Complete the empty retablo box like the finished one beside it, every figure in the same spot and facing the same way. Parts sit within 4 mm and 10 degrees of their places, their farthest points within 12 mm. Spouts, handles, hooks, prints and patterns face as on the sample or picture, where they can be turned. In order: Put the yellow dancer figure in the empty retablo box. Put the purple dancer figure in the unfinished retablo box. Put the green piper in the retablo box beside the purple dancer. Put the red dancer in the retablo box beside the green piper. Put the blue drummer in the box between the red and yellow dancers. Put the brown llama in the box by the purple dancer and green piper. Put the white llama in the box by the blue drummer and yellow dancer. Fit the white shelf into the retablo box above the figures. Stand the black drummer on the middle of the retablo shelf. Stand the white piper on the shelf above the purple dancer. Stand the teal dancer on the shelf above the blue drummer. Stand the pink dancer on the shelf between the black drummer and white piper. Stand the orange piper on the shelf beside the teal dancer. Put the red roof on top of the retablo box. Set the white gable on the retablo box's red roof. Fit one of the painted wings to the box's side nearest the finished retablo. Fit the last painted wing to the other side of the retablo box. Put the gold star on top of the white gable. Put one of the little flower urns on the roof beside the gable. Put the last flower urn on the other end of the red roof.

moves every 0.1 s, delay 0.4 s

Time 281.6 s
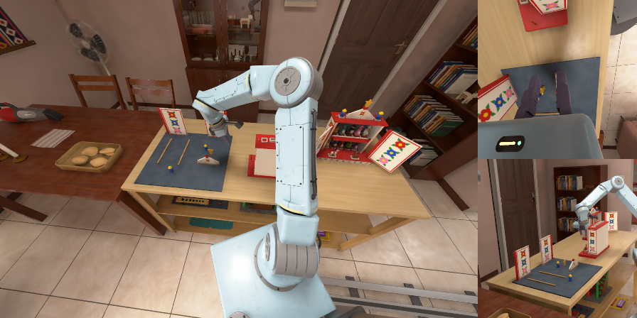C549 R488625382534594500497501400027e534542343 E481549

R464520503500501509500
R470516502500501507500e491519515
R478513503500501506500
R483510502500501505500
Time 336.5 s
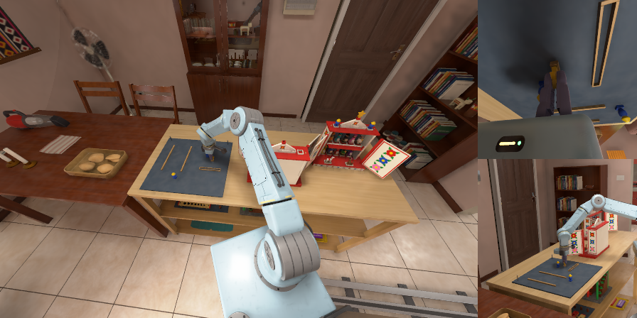C549 R458684410500600499490499400005e508585367 E481549

R500489500
R500491500
hold
hold
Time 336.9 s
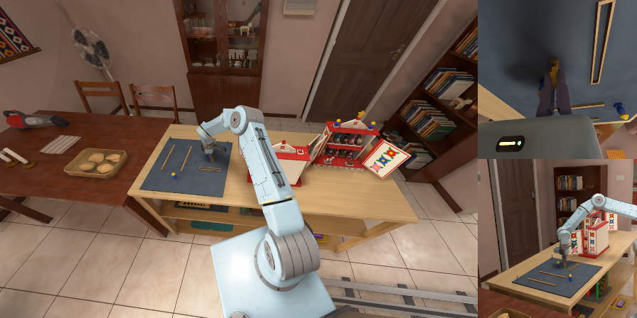C549 R458682410500600499490499400005e508583366 E481549

hold
hold
R502497500500502500500
R504493499500504500500
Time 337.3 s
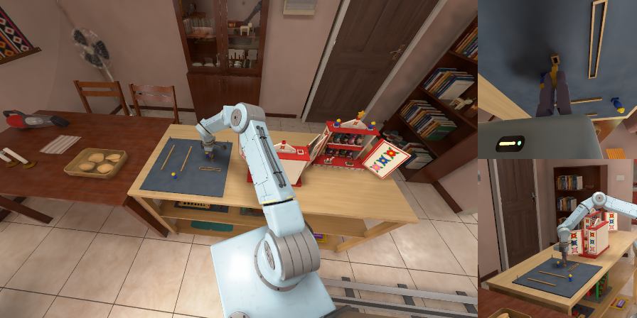C549 R458678410500600499490499400005e509580366 E481549

R508487497500507500500
R512482496500511500500
R516477495500514500500
R519475494500515500500
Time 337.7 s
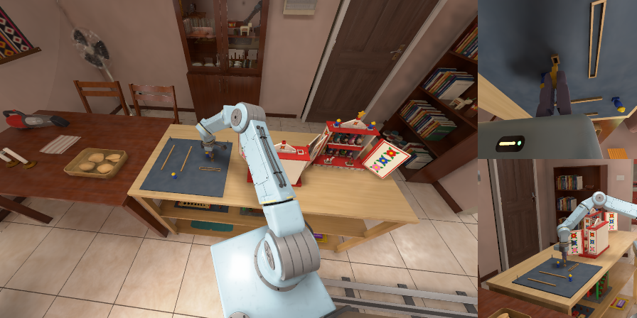C549 R459677410500600499488499401005e509580365 E481549

R517477494500514500500
R514482495500511500500e513484494
R510488496500509500500e510489496
R508490497500507500500
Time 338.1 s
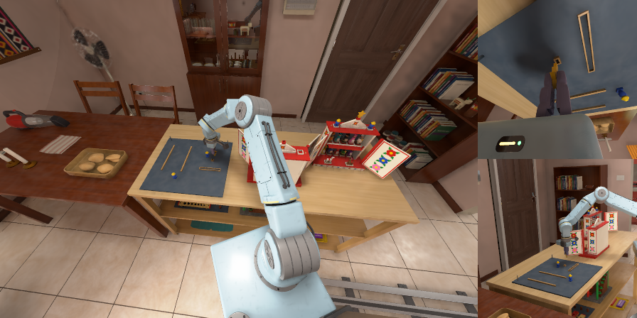C549 R465669408500600499471499404005e512572363 E481549

R510487496499508500500
R514483496499511500500
R518479494500515500500
R520477493500517500500
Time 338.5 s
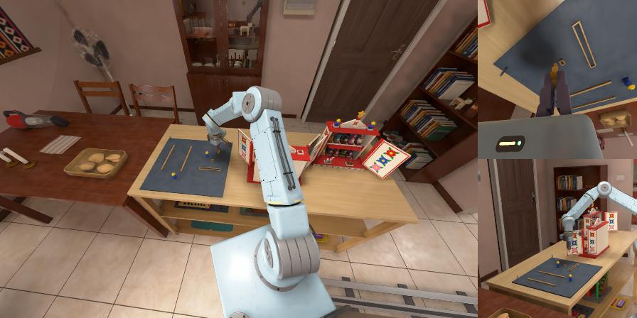C549 R470661406500600499455499411005e518564359 E481549

R521476493500518500500
R521477493500518500500
R521479492500518500500
R521480492499518500500
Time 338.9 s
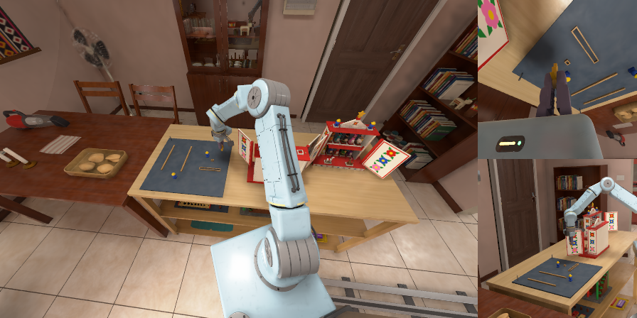C549 R477653404500600499439499421005e522557355 E481549

R519483494499516500500
R516486495500514500500
R511490496500510500500
R508493497500508500500
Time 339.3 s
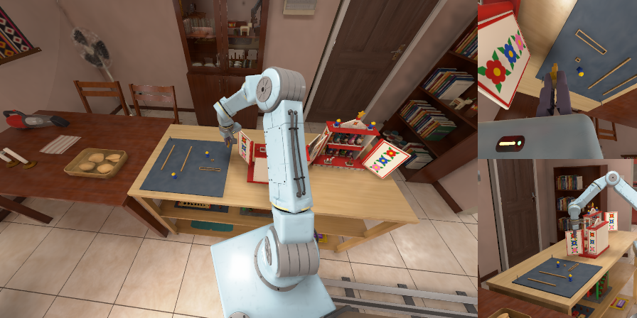C549 R486644400499600499420499441005e527547348 E481549

R509493497500508500500
R512491496500510500500
R515488495500513500500
R518486494499516500500
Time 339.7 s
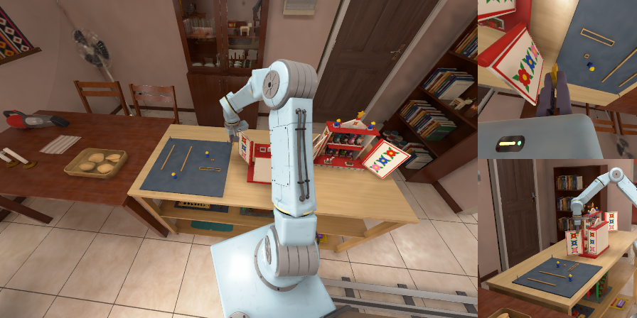C549 R492638398499600499410499457005e530542342 E481549

R520485493499518500500
R520485493500518500500
R520485493500518500500
R520485493500518500500
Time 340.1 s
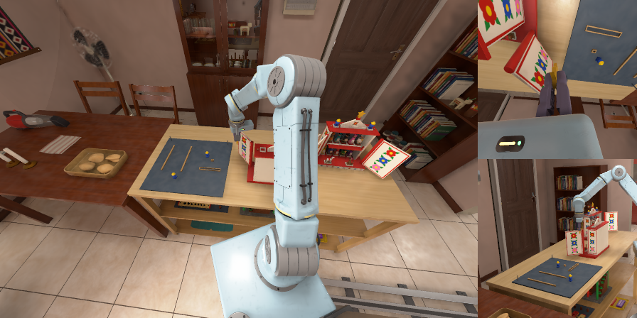C549 R498634396499600499404499474005e531538338 E481549

R520486493500518500500
R518488494499517500500
R515490495499513500500
R512492496500510499500
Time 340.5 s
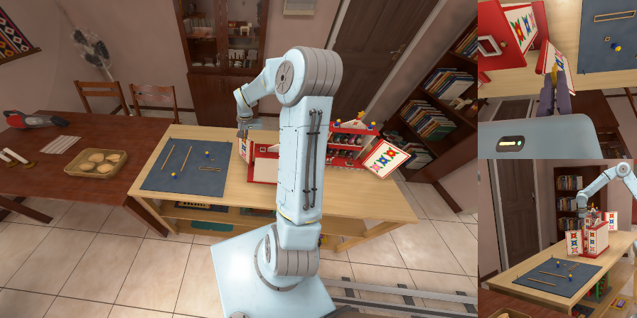C549 R507627394499600499400499502005e534533331 E481549

R509493497500509499500
R508494497500508500500
R512493496500510500500
R516490494500514500500
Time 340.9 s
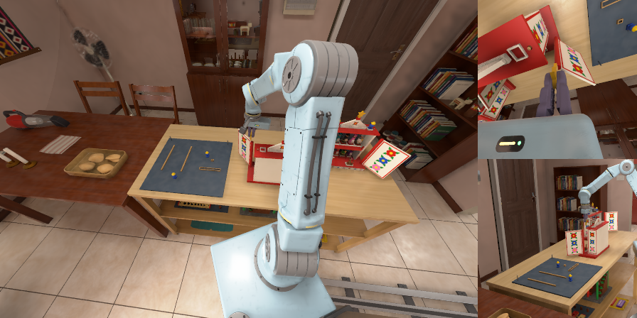C549 R515622391499600499403499525005e536529325 E481549

R517488494500517500500
R519488494500518500500
R519488494499518500500
R519487493499518500500
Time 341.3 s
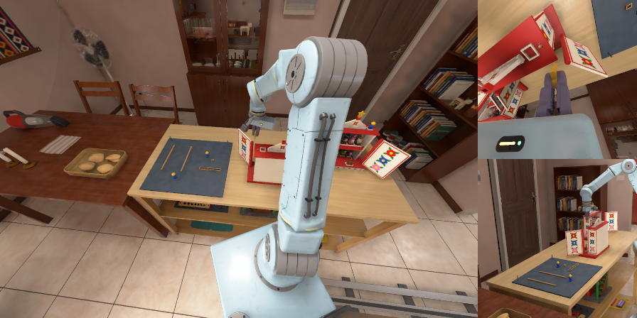C549 R519619389499600499408499539005e536527321 E481549

R518487493500518500500
R519487493500518500500
R518489494500517500500
R516490495500515499500
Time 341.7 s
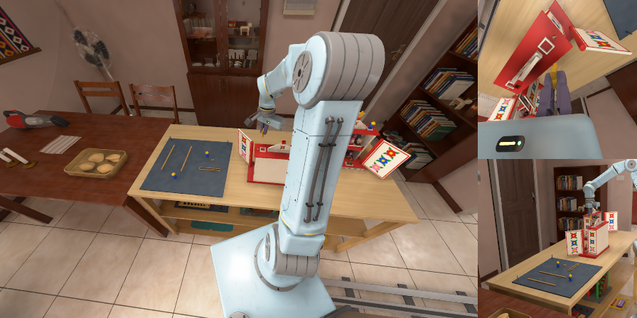C549 R528613387499600499422500563005e537524316 E481549

R512492496500512499500
R509494497500509500500
R509495497500509500500
R510494497500510500500
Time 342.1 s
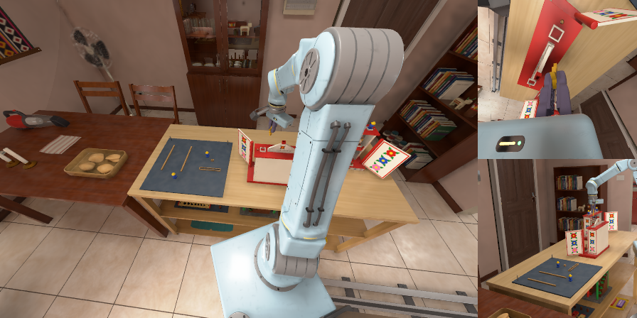C549 R536608384499600500442500581005e538522311 E481549

R512494496500513500500
R514494495499516500500
R514495495499517500500
R513498496500518500500
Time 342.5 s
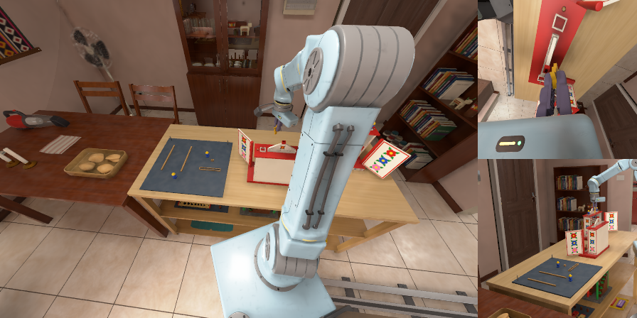C549 R540605383499600500455500589005e539521308 E481549

R512503496500518500500
R510507496500517500500
R507512498500515499500
R504514499500513499500
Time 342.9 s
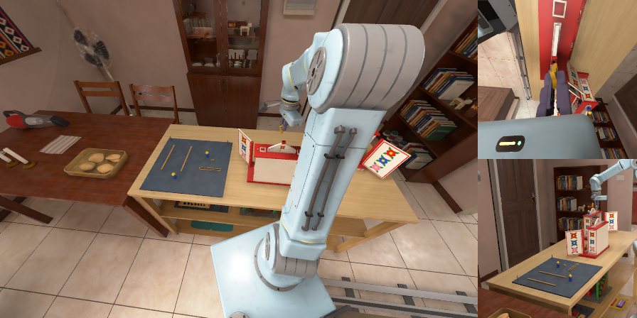C549 R546603381499600499478501598005e539521306 E481549

R502511499500509500500
R501508499500505500500
R500504500500503500500
R499502501
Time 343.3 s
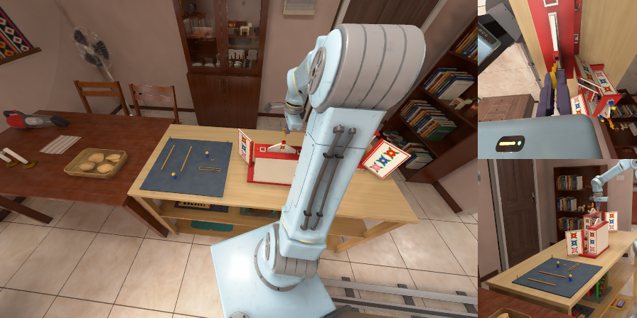C549 R550606380500600499503501600005e540521306 E481549

hold
hold
hold
hold
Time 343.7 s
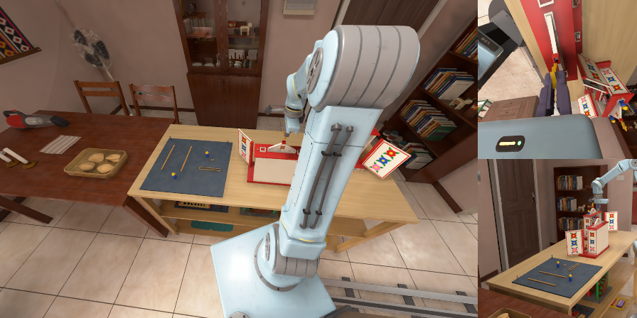C549 R550609379500600499511501599005e540521308 E481549

hold
R500502500e504500499
R500504500501500500500
R501507500
R500508500
R500508500
R500507500
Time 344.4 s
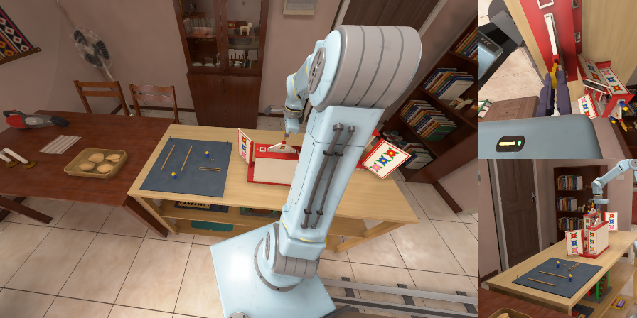C549 R550610379500600499511501599005e540521308 E481549

hold
hold
R500501500
hold
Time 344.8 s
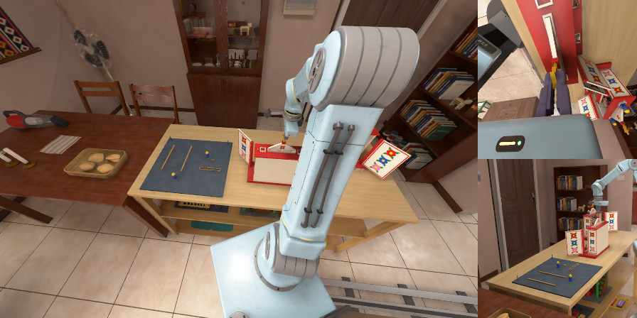C549 R550613379500600500511500599005e541522309 E481549

hold
R500503500
R500506500
R500508500
R500508500
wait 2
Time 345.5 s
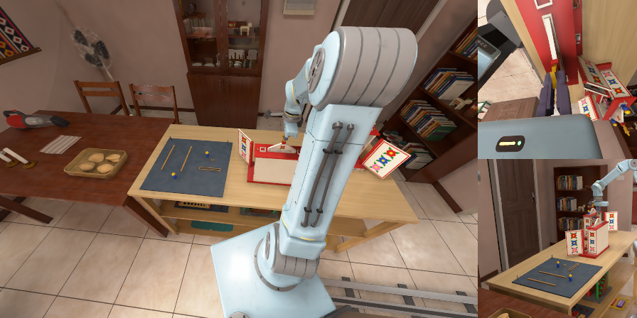C549 R550614380500600500511500599005e541522309 E481549

hold
R500503500500500500510
R500500500500500500507
R500496501
R500489501
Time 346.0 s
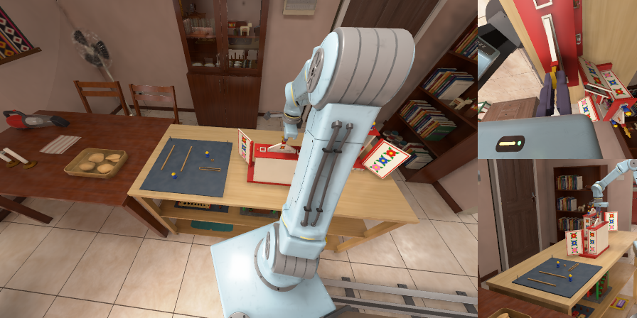C549 R550616380500600500511500599005e541522310 E481549

R500483501
R500479501
R500481501
R500487500
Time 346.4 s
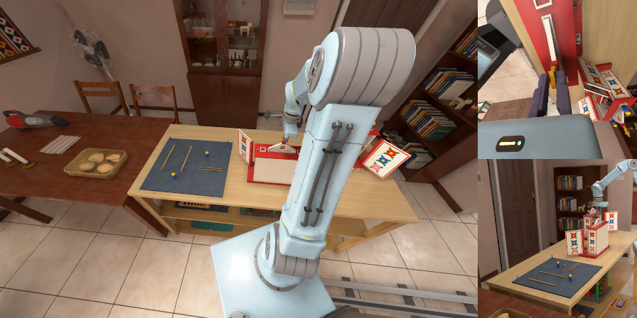C549 R550614380500600500511500599013e541522310 E481549

hold
R500498500
R500500500
hold
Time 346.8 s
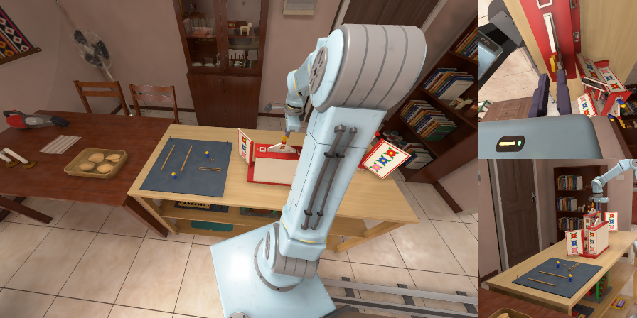C549 R550606380500600500511500599013e540521307 E481549

R499500500
R496499502500499500500
R491499504
R483501508500498500500
R476503511500497500500
R476504511500496500500
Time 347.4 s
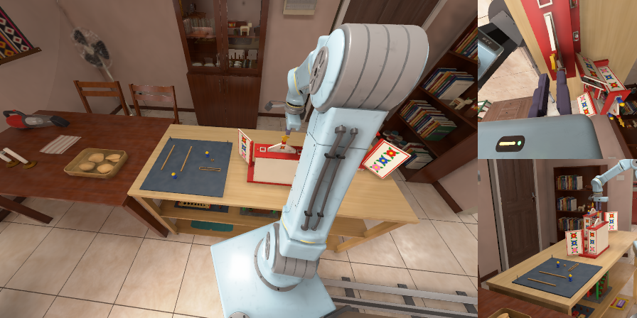C549 R550605380500600500511500599013e540521306 E481549

R479505509
R483504508500498501500
R483504508500498501500
R477507511500497500500
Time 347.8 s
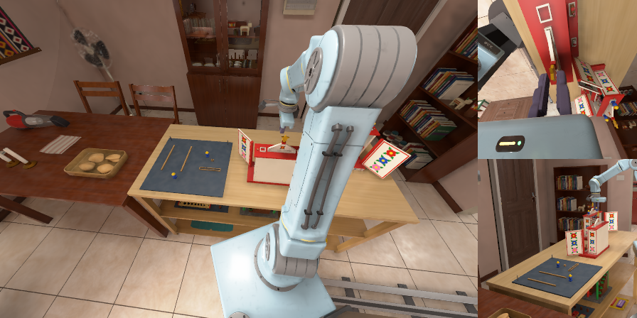C549 R543606383500600500507500600013e539521308 E481549

R469511514500496500500
R463515517500495500500
R462517517500495500521
R467517514500495500500
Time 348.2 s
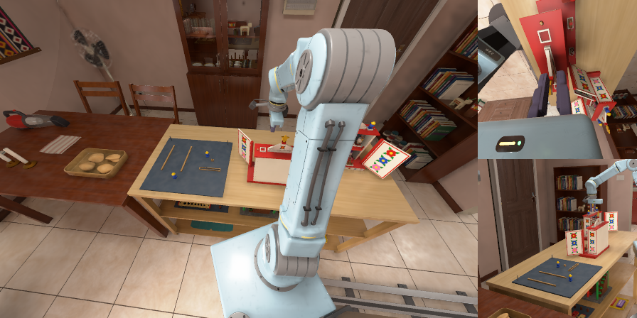C549 R535608387499600500504500600013e537523312 E481549

R475515511500496500500
R483510508
R487508506500498500500
R483511508500497500500
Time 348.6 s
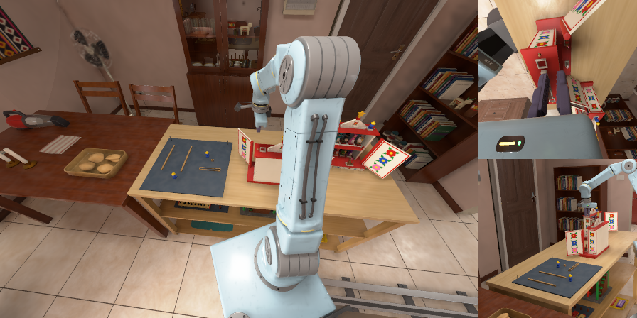C549 R519614393500600500497500600017e532527321 E481549

R477515510500497500500
R470521514500496500500
R465525516501495500500
R465526516500495501500e486521524
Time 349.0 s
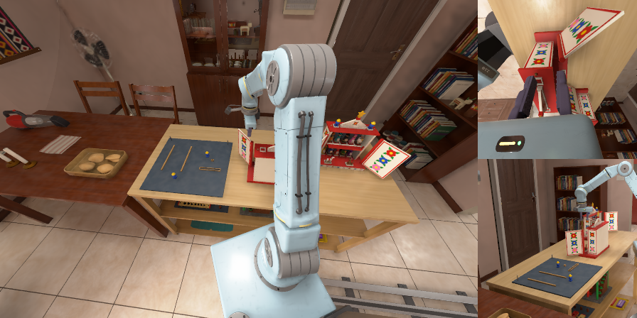C549 R510619397500600499492501600034e528530327 E481549

R468523514500496501500e487520522
R477518511500497500500e488516516
R482513507500497500500
R485511506
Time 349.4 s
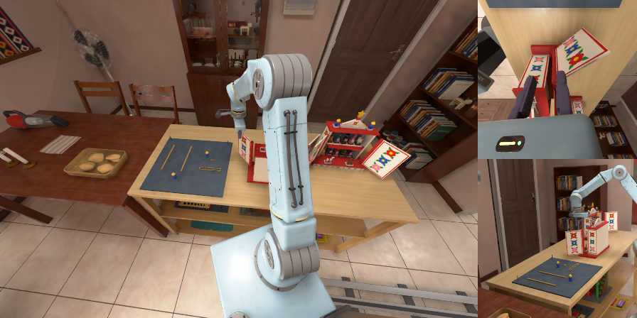C549 R498628403500600500486500599034e522537335 E481549

R486511507501498500500
R479516509501497500500
R472521512500496500500
R467527515500495500500
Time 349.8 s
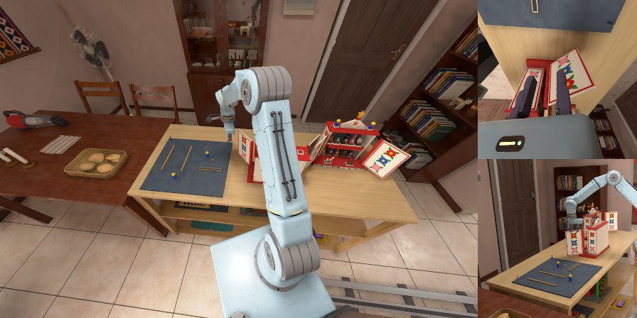C549 R487636407500600499481501598034e517545343 E481549

R465528516500495500500
R467525514500495500500
R473521512500496500500
R481515509500497501500
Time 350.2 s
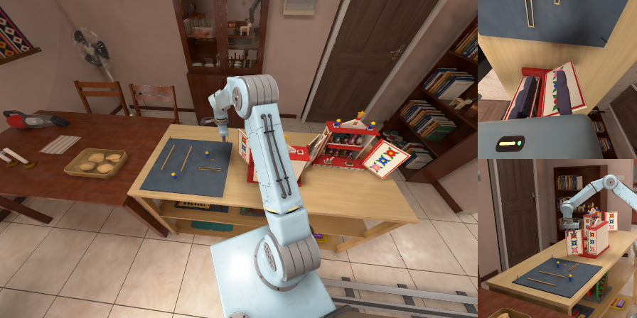C549 R477643412500600499477500597034e510552349 E481549

R486511507500498501500
R486512506501498500500
R483516507500497500500
R479523510500496500500
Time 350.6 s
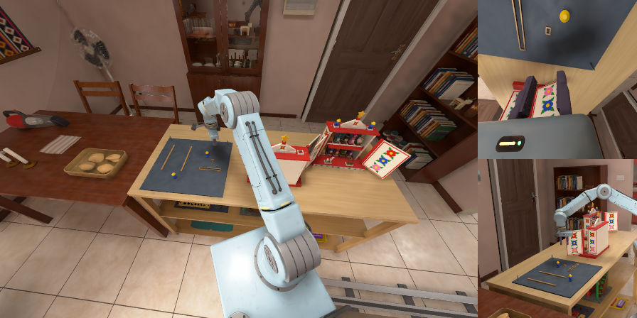C549 R463654417500600499470501595034e501566355 E481549

R476531512500495500500
R480533509500496500500
R487531505500497500500
R494523503501497500500
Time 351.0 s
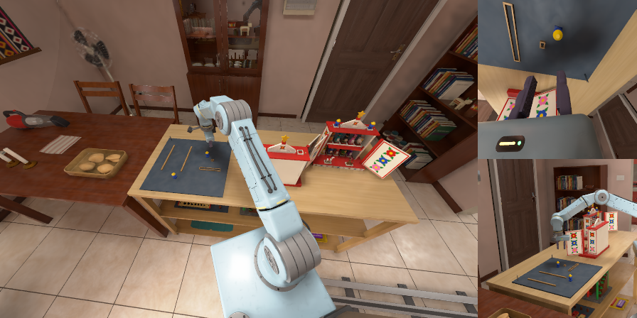C549 R456660421499600499466501594034e496575358 E481549

R498515501
R500506500
R501502500
hold
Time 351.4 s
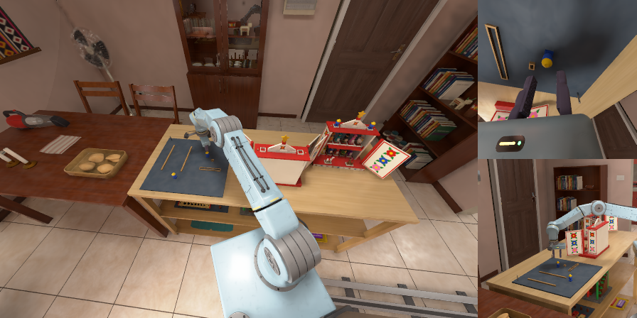C549 R448674424500600498461501592034e490592362 E481549

R500500500
hold
hold
hold
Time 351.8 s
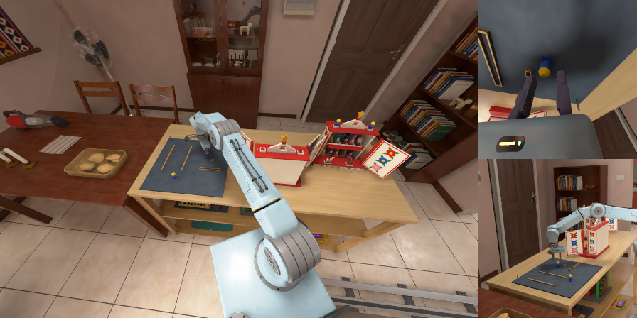C549 R448678424500600499459501591034e489595362 E481549

R501501500500498500500
R501502499500495500500
R501503497500492500500
R501504495500489500500
R502506495500488500500
R502508496500490500500
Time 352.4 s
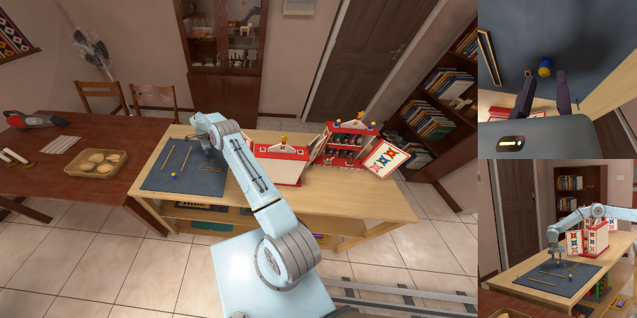C549 R448678424500600499458501591034e489595362 E481549

R501511497499493500500
R500513497499496500500e503508503
R500512498
R501509498
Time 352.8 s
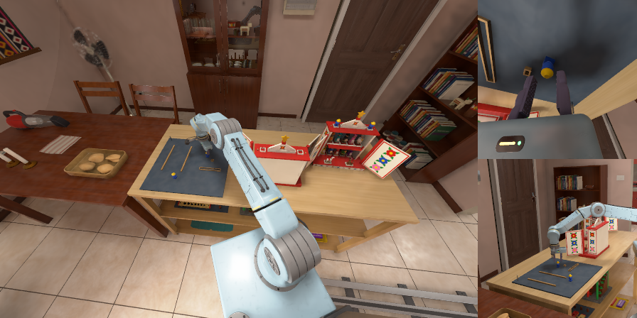C549 R448680423500600499445500583034e490593362 E481549

R501505498
hold
hold
R500500500500500500466
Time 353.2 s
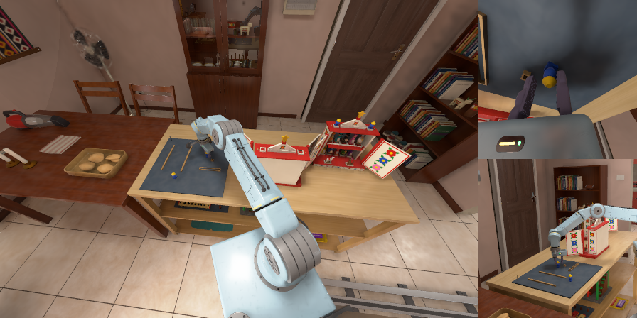C549 R449685421500600499439501579034e491596363 E481549

hold
hold
hold
hold
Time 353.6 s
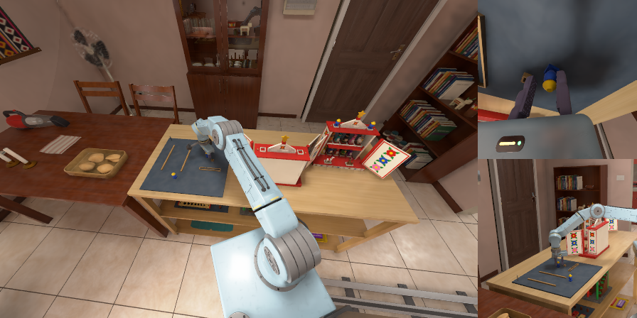C549 R449686421500600498439501579034e491596364 E481549

hold
R500499501
R500497501
R500494500
